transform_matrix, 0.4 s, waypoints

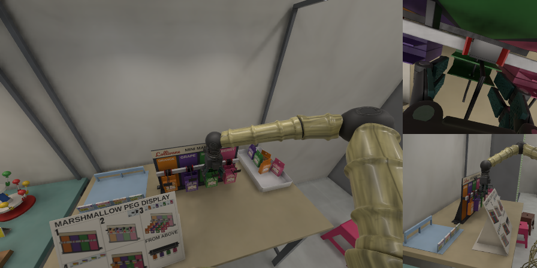R 633 -63 167, -1 0 -100, 22 -97 0, 82. Base. Camera 139 -1 760, 84 0 -55, 0 -100 0
matrix: 0.974 0.224 -0.006 0.633 0.224 -0.975 0.001 -0.063 -0.006 -0.002 -1.000 0.167; gripper: 0.082
base: 0.000 0.000 0.000

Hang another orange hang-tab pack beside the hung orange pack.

matrix: 0.975 0.224 -0.006 0.634 0.224 -0.975 0.001 -0.079 -0.006 -0.002 -1.000 0.236
